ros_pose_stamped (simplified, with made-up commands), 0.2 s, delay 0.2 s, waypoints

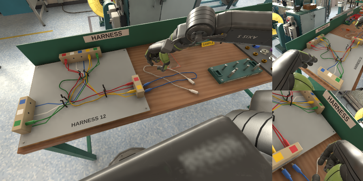R 380 -244 115, -10 5 -99, 93 35 -8, 10, tips 17 29 106, 17 65 108, 7 44 74, -10 40 66, -22 39 60. L 391 453 260, -33 -50 -80, -77 64 -8, 96, tips 15 12 123, 21 -106 124, 4 -106 125, -13 -107 122, -28 -104 102. Base. Head -23 57. Camera 81 -34 487, 51 -21 -83, -39 -92 -1
right_pose: {position: {x: 0.3798, y: -0.2435, z: 0.1150}, orientation: {x: -0.569, y: -0.820, z: 0.008, w: 0.055}}
right_gripper: {position: 0.0104}
right_thumb: {thumb_x: 0.0173, thumb_y: 0.0291, thumb_z: 0.1063}
right_index: {index_x: 0.0174, index_y: 0.0654, index_z: 0.1077}
right_middle: {middle_x: 0.0066, middle_y: 0.0435, middle_z: 0.0738}
right_ring: {ring_x: -0.0099, ring_y: 0.0399, ring_z: 0.0657}
right_little: {little_x: -0.0217, little_y: 0.0392, little_z: 0.0596}
left_pose: {position: {x: 0.3905, y: 0.4526, z: 0.2602}, orientation: {x: 0.391, y: -0.863, z: 0.169, w: 0.270}}
left_gripper: {position: 0.0960}
left_thumb: {thumb_x: 0.0150, thumb_y: 0.0120, thumb_z: 0.1231}
left_index: {index_x: 0.0211, index_y: -0.1057, index_z: 0.1242}
left_middle: {middle_x: 0.0040, middle_y: -0.1062, middle_z: 0.1253}
left_ring: {ring_x: -0.0125, ring_y: -0.1069, ring_z: 0.1215}
left_little: {little_x: -0.0281, little_y: -0.1044, little_z: 0.1022}
base: {forward: 0.0000, left: 0.0000, turn_left: 0.000}
head: {pan: -0.399, tilt: 0.989}

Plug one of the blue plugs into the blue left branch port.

right_pose: {position: {x: 0.3832, y: -0.2406, z: 0.1150}, orientation: {x: -0.571, y: -0.819, z: 0.011, w: 0.055}}
right_gripper: {position: 0.0106}
right_thumb: {thumb_x: 0.0175, thumb_y: 0.0283, thumb_z: 0.1066}
right_index: {index_x: 0.0173, index_y: 0.0652, index_z: 0.1077}
right_middle: {middle_x: 0.0066, middle_y: 0.0436, middle_z: 0.0740}
right_ring: {ring_x: -0.0099, ring_y: 0.0400, ring_z: 0.0648}
right_little: {little_x: -0.0213, little_y: 0.0393, little_z: 0.0591}
left_pose: {position: {x: 0.3947, y: 0.4574, z: 0.2582}, orientation: {x: 0.391, y: -0.863, z: 0.170, w: 0.273}}
base: {forward: 0.0012, left: 0.0018, turn_left: 0.000}
head: {pan: -0.381, tilt: 0.984}
